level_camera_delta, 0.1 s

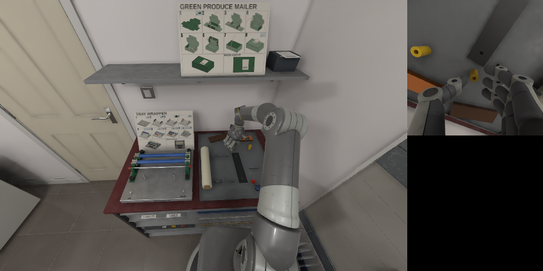R 221 749 677, -3 100 -2, -84 -4 -54, 33, tips 0 -29 176, 30 27 178, 0 27 178, -30 27 178. Base. Camera 816, 0 69 72, 100 0 0

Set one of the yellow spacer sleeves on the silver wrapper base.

R500513500500500500501t500501500i500500500m500500500r500500500 B500500500
